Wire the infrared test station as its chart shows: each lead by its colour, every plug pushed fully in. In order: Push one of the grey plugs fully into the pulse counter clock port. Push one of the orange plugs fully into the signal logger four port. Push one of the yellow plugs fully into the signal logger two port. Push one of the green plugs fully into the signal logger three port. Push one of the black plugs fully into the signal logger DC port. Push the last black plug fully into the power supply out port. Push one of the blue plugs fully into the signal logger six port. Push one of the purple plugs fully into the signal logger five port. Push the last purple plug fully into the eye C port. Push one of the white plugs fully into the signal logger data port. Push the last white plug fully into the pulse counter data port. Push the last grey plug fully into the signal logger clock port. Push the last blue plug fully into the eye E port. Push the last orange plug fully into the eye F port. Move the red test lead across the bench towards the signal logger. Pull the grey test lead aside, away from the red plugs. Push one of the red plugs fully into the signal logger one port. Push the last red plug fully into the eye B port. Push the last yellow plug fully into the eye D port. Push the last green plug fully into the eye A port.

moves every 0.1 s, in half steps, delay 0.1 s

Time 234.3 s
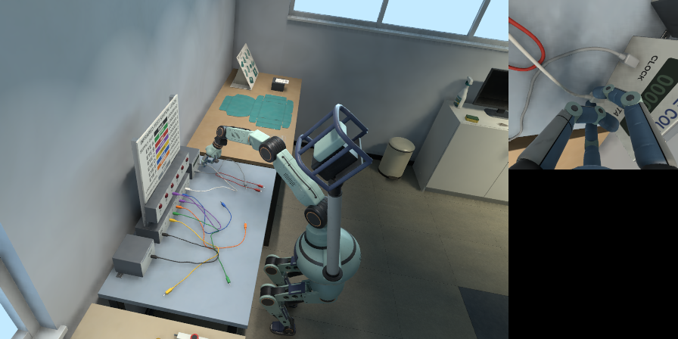C538 R454798640457590497412459526019t500527608i512501644m487502644e541724582

R487502499513500499500
R486500496532500494500
R489500495534500496500
R493500496524500496500
R501500498508500498500
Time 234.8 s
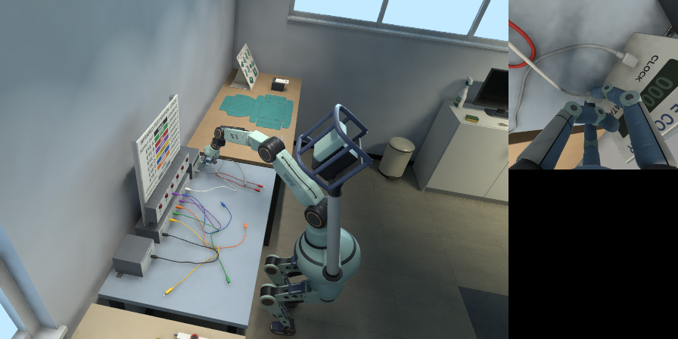C538 R452798641458591507412458521019t500527608i512499643m487501644e540721579

R506500499497500501500
hold
hold
hold
Rt500500497i507504499m493504499
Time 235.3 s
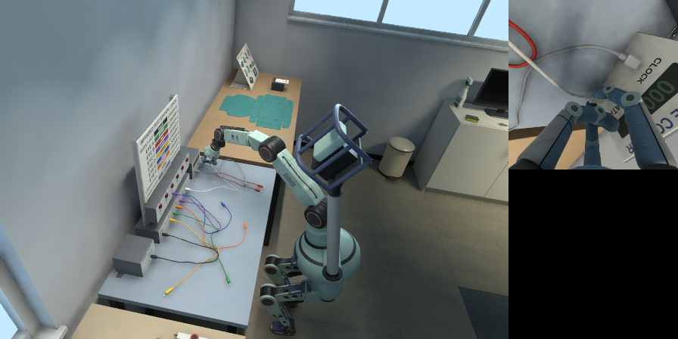C538 R452798640459591510412457520019t500527608i512502644m487504645e540720577

hold
Ri508504499m493504499
Rt500499500i509505500m493504500
Rt500500501i502504502m499502502
Rt500500502i498503503m502501502
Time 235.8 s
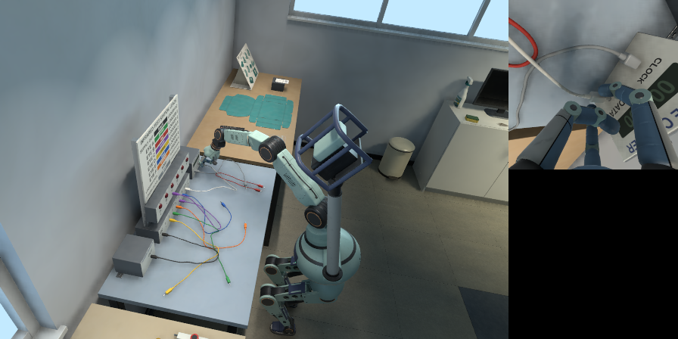C538 R452798640459591510412457520031t500527605i521507643m479509644e540720577

Ri495502503m504500502
hold
Rt500500501m502500501
hold
hold
R521490497500494500500
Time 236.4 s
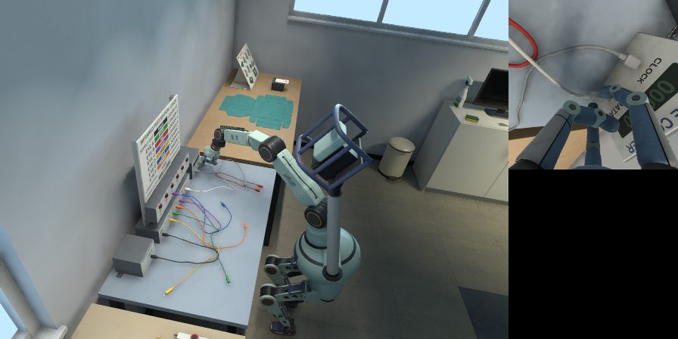C538 R452798640459591510412457520028t500527608i517509646m483510647e540720577

R538482493500488500500
R530486493
R511496498
hold
hold
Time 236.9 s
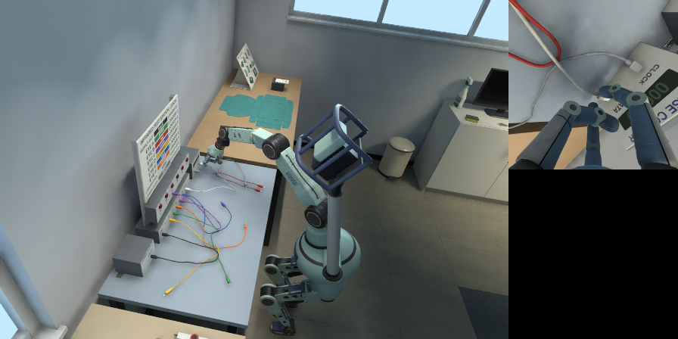C538 R458795639458590508411457515028t500527608i517509646m483510647e543715576

Ri492496501m508495500
Rm508496501
Rm508496500
Ri494497499m506497499
Ri497498499
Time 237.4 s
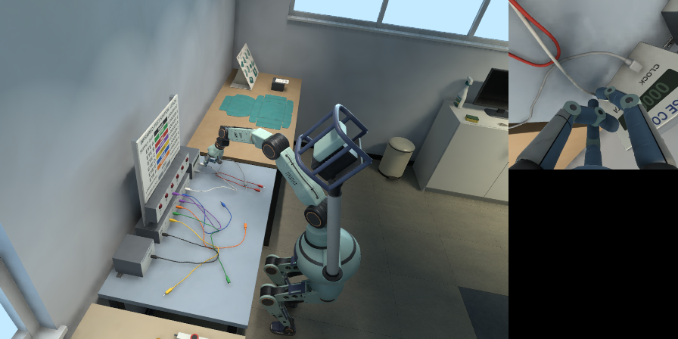C538 R458795639458591507411457515018t500527608i510506647m490506648e543715576

hold
hold
Rt500500498
hold
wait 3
R497506501t500500501
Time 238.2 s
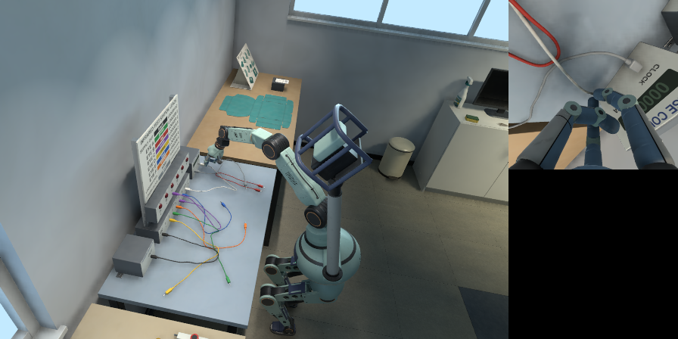C538 R458795639458591507411457515014t500527606i508504647m493504647e543715576

R494510501t500500502
R492508502t500500501
R490502501t500500498
R484500502i499500500
R476498504i498502501m501502501
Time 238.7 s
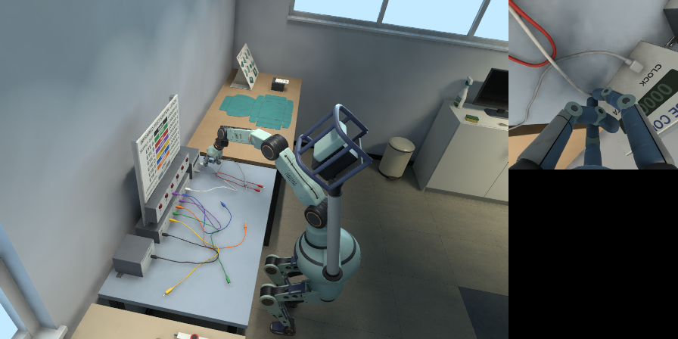C538 R456797640458591507411458515013t500527606i508502646m493502646e542717577

R473498504i497506501m501506501
R473500504i497513502m502512502
R476502504t500500501i500516504m500516504
R482506503i503518505m498518505
R489504502
